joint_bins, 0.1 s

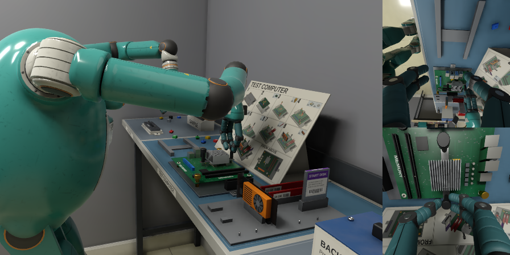R joints 82 33 -55 79 -105 100 148, 524 -75 926, 0 0 -100, -1 100 0, 13, tips 0 -17 146, 12 13 146, -12 14 146. L joints 80 76 -58 117 -72 74 58, 407 166 1013, 0 -38 -93, 100 0 0, 68, tips 0 43 145, 12 -42 147, -12 -42 147. Torso joints 475. Base. Camera 45 -966 1223, 35 91 -23, 94 -35 2

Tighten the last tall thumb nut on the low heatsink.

130 129 124 127 130 126 87 36 128 128 128 128 128 128 128 128 128 128 128 128 128 128 128 128 138 128 128 128 128 128 128 128 128 128 128 128 128 128
